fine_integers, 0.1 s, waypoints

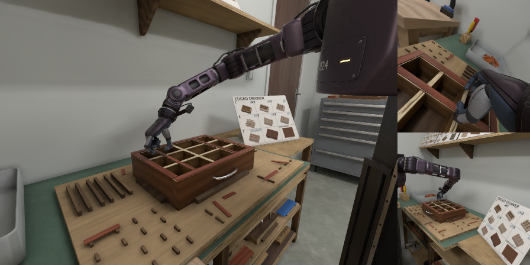R 500 -170 113, -14 11 -98, 64 77 0, 17, tips 14 19 91, 14 61 92, 5 36 62, -8 34 55, -18 33 50. Base. Camera 311 354 322, 12 -96 -25, -99 -13 0
49970,-16975,11346,-10043,-28005,-867,1742,1373,1863,9071,1368,6103,9227,540,3627,6212,-805,3357,5546,-1813,3257,5001,0,0,0

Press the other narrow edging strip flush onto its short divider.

49565,-13800,10946,-10034,-27995,-882,1761,1347,1839,9074,1350,6049,9210,538,3628,6222,-809,3361,5497,-1763,3262,4975,4,10,2
